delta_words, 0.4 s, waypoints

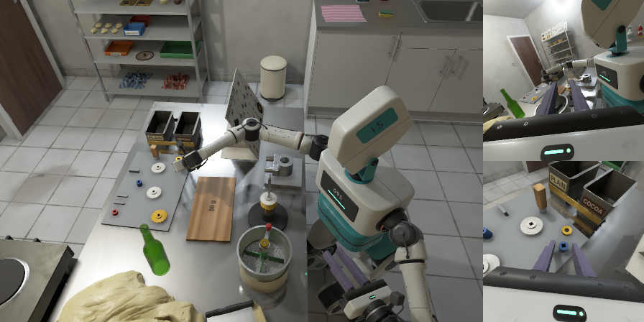R -320 1164 1108, -36 72 59, 86 0 52, 43. L 234 882 473, -40 7 92, 91 18 38, 32. Base. Camera 1210, -2 72 69, 100 3 0

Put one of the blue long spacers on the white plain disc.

R left 5 down 17 away 8 tipaway 0 L right 0 tipaway 0 B500500500
